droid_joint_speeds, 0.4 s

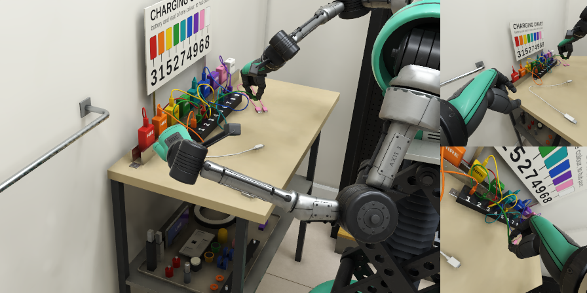R joints 82 38 -98 112 38 -99 93, 465 -143 123, -5 -26 -96, 93 -35 4, 0, tips 12 38 124, 20 58 127, 7 45 62, -10 43 56, -22 42 51. L joints 7 29 22 96 90 -82 -36, 456 304 163, 7 -62 -78, -79 45 -42, 8, tips 15 -31 125, 15 -64 125, 6 -44 74, -10 -40 66, -21 -39 60. Torso joints 309. Base. Camera 23 1179 744, 33 -80 -50, -92 -40 4

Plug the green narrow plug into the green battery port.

[0.02, 0.36, 0.18, 0.10, -0.02, 0.74, -0.04, 1.00, 0.001, -0.001, 0.001, -0.001, 0.002, 0.002, 0.000, 0.000, 0.000, 0.000, 0.000, 0.000, 0.000, 0.000, 0.000, 0.00, 0.00, 0.00, 0.00, 0.00, 0.00, 0.00, 0.92, 0.000, 0.000, 0.000, 0.000, 0.000, 0.000, 0.000, 0.000, 0.000, 0.000, 0.000, 0.000, 0.000, 0.000, 0.000, 0.002, 0.000, 0.000, 0.000]
